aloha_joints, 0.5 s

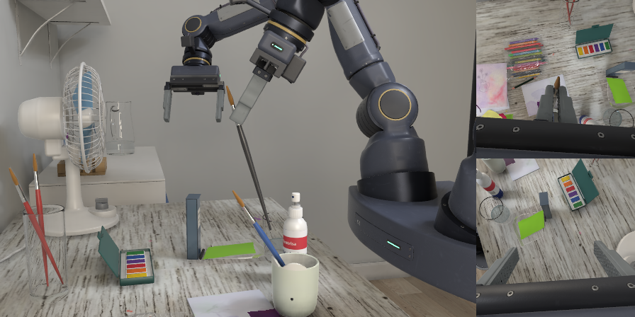R joints 10 19 -17 84 18 75 75, 472 -331 275, 14 48 -87, 96 -29 0, 108. L joints 21 14 56 112 131 -50 -139, 451 89 307, 48 -14 -87, -28 -96 0, 6. Torso joints 474. Camera 601 796 357, -20 -97 -16, -98 20 0
[0.362, 0.251, 0.981, 1.955, 2.284, -0.877, -2.430, 0.05, 0.178, 0.326, -0.292, 1.473, 0.306, 1.301, 1.317, 0.98, 0.474]

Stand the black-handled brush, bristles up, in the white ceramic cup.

[0.426, 0.172, 0.999, 2.057, 2.346, -0.812, -2.448, 0.00, 0.177, 0.326, -0.292, 1.473, 0.305, 1.299, 1.317, 0.98, 0.474]
